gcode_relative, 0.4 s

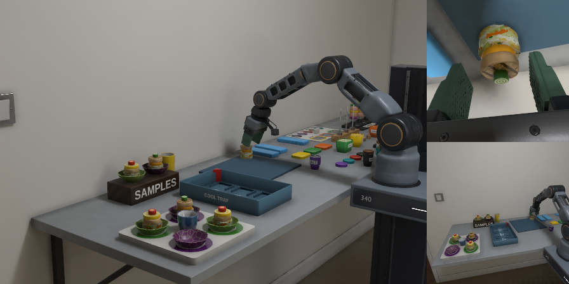R -6 -622 83, 0 -33 -94, 100 -1 0, 61. Base. Camera 1871 625 609, -77 -59 -23, -61 79 1

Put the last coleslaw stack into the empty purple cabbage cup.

G91 G1 X-0.8 Y-25.0 Z-32.0 A-5.4 B-0.1 C0.0 S58.4
